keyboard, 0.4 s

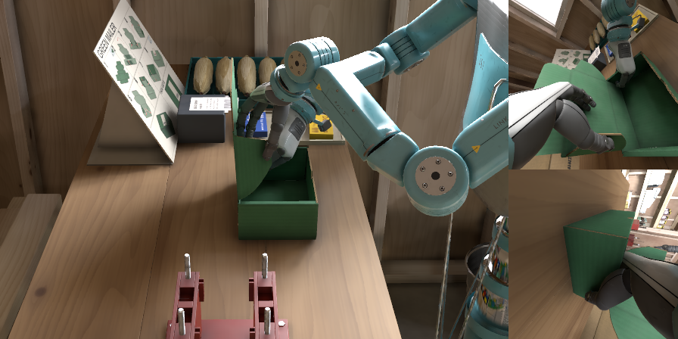R 2 732 1347, -79 61 6, 0 9 -100, 4, tips 11 36 123, 18 55 125, 4 56 122. L 6 598 1187, -29 95 -12, 43 2 -90, 69, tips 17 -4 125, 21 -87 125, 4 -89 125. Base. Camera 772, 0 48 88, 100 0 0

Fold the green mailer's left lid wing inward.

R> x4 middle 0 1 1 L> a1 f5 w25 i1 e9 x4 thumb -3 -4 0 index 0 4 0 middle 0 3 0
